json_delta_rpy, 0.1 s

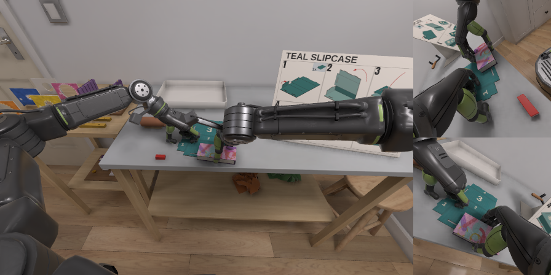R 459 130 822, -4 17 -99, 98 20 0, 52, tips 15 12 124, 21 78 125, 4 79 125, -13 79 122, -28 78 109. L 475 260 799, 2 -7 -100, -28 96 -8, 30, tips 16 -16 107, 16 -77 108, 6 -44 74, -10 -40 66, -21 -39 59. Base. Head 21 41. Camera 100 32 1208, 70 26 -66, 35 -94 0

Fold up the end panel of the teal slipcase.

{"right": {"position": {"x": 0.1, "y": -0.3, "z": -3.1}, "grip": 0.38}, "left": {"position": {"x": -1.9, "y": 0.3, "z": 0.5}, "rotation": {"roll": -0.1, "pitch": 0.3, "yaw": 0.0}}}
